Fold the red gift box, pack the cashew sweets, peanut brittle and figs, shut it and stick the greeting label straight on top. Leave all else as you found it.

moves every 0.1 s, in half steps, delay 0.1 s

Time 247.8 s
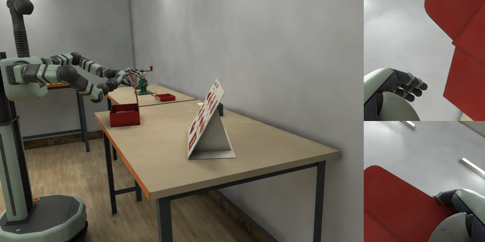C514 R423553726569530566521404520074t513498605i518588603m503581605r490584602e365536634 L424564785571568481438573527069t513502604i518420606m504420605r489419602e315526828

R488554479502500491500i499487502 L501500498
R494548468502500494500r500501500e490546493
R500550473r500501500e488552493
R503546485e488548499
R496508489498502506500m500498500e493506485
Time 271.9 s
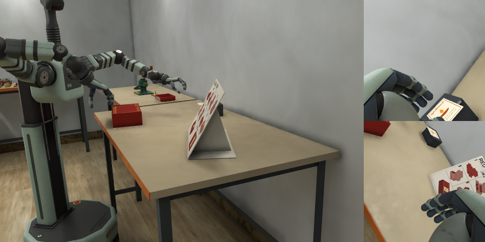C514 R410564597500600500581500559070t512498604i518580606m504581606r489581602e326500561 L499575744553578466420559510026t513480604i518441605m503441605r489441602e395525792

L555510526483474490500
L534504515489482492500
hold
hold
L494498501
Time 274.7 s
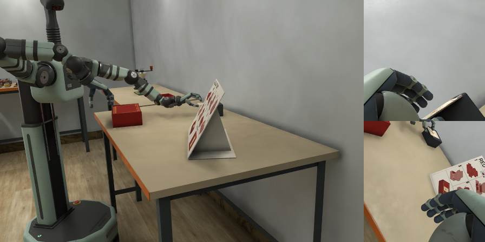C514 R410564597500600500581500559070t512498604i518580606m504581606r489581602e326500561 L522596739581548467447585493025t513480604i518441605m503442605r489441602e419555762

hold
Li500501500m500502500r500501500
Lt500496500i500504500m500505500r500505500
hold
Li500504500m500505500r500505500
Lt500497500i500504500m500505500r500505500
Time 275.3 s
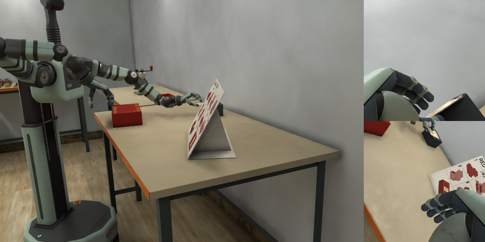C514 R410564597500600500581500559070t512498604i518580606m504581606r489581602e326500561 L522595739581548467447585493018t513477604i518445605m503446605r489445602e419555762

Lt500497500i500504500m500505500r500505500
Lt500497500i500504500m500505500r500505500
Lt500497500i500505500m500505500r500505500
Lt500496500i500505500m500505500r500505500
Li500505500m500505500r500505500
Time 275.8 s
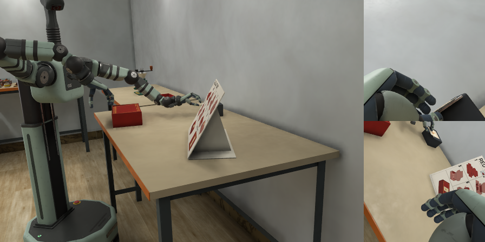C514 R410564597500600500581500559070t512498604i518580606m504581606r489581602e326500561 L522595739581548467447585493008t513473604i518451605m503454605r489453602e419555762

Lt500496500i500505500m500504500r500504500
Lt500501500i500505500m500501500r501500500
Lt500494498i500502498m500502498r501502499
Lt501487496i500505497m500504498r501503499
Lt502483494i499506496m500505497
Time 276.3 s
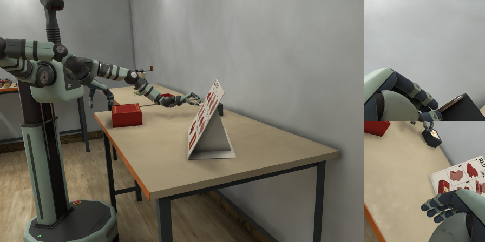C514 R410564597500600500581500559070t512498604i518580606m504581606r489581602e326500561 L522595739581548467447585493000t513470604i517459604m503456606r490455602e419555762

Lm501506497r500503499
Li499505498m501508496r500504498
hold
hold
hold
hold
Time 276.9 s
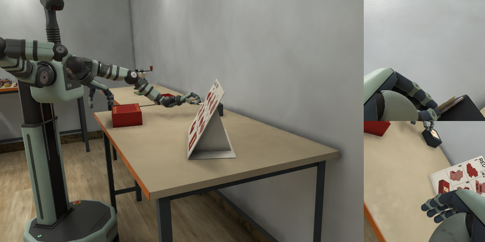C514 R410564597500600500581500559070t512498604i518580606m504581606r489581602e326500561 L522595739582548467448585494000t513468604i516459604m503456606r489455602e419555762

hold
L497502500
L496494499
L496484499
L493474500
L487464500i500506497e495470526
L480452497
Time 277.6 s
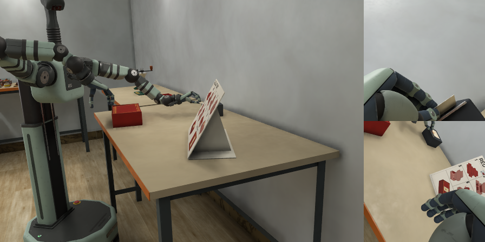C514 R410564597500600500581500559070t512498604i518580606m504581606r489581602e326500561 L522592739581548467447585494000t513467603i516459604m503458605r489457601e419551763

L477442498t501488496i500509496m500504498
L475444497
L471452496
L468456496
L466456495
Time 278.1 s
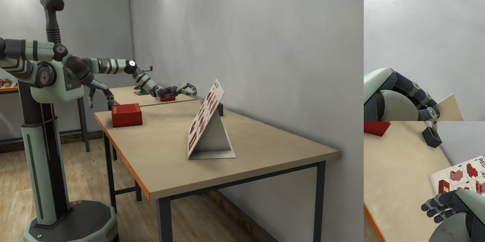C514 R410564597500600500581500559070t512498604i518580606m504581606r489581602e326500561 L516579738582548468447585493000t513466604i516458604m503459605r490459601e415539773

L449450492
L429450485500502500500
L426464463500506500500
L430482436500512500500
L434492421500516500500
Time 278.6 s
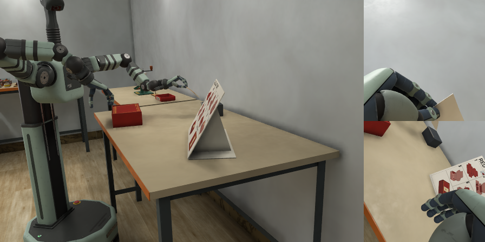C514 R410564597500600500581500559070t512498604i518580606m504581606r489581602e326500561 L501567734581548467447585494000t513466604i516458604m503459605r490459601e407530784

L435498420500516500500e505506496
L434496421500514500500t500489495m501504498
L433498423500514500500
L431498422500514500500
L433500423500514500500
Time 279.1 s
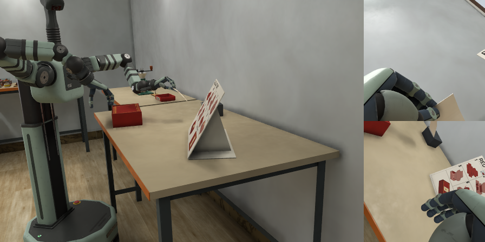C514 R410564597500600500581500559070t512498604i518580606m504581606r489581602e326500561 L483566712576548456447585502000t513466603i516458604m503458605r490459601e408530782

L434502424500516500500e525528476
L433504423498516499500e514548481
L433506423498514499500e515560476
L433506423500514500500e513566472
L434504424500514500500e511566468
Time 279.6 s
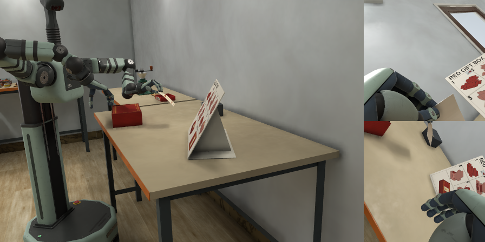C514 R410564597500600500581500559070t512498604i518580606m504581606r489581602e326500561 L465567691569548446448585508000t513467603i516458604m503459605r490459601e414540776

L438508429500514500500e507568468
L462504457e503544480
L485502487500504500500
Lt499489496i500510495
hold
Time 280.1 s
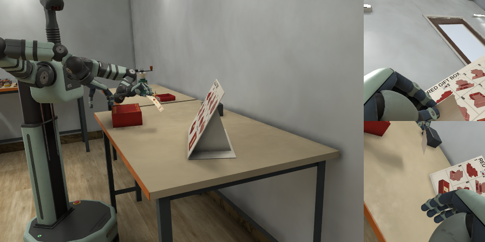C514 R410564597500600500581500559070t512498604i518580606m504581606r489581602e326500561 L452569676564548440448585513000t513467603i516458604m503459605r490459601e415553769

hold
L499498502
B498499504
B492498514
B484495530
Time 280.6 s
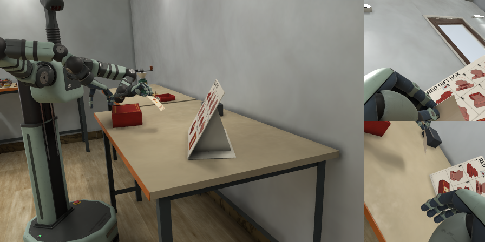C514 R410564597500600500581500559070t512498604i518580606m504581606r489581602e326500561 L453569677564548440448585513000t512467603i516459604m503459605r490459601e414553770

B477492545
B470490556
B466488564
B464487568
B464487569
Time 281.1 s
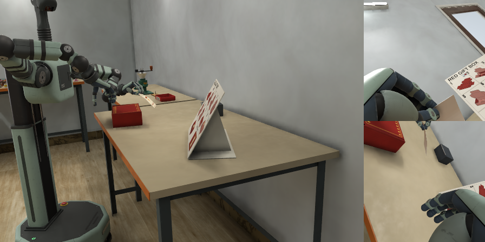C514 R409564612500600500569500572070t512498604i518580606m504581606r489581602e333500561 L437569698574548453447585503000t512467603i516459604m503459605r490459601e384553783

B466488565
B470489559
B475491548
Lm501503499 B482493535
B490496520
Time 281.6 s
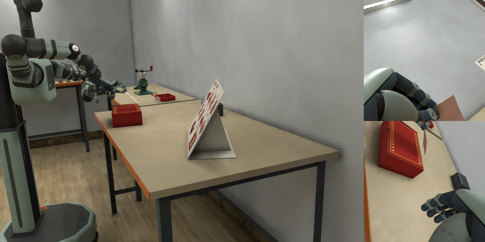C514 R405564631500600500550500586070t512498604i518580606m504581606r489581602e344500564 L412569720583548471448585491000t512467603i516459604m503459605r490459601e341553791

hold
hold
hold
hold
hold
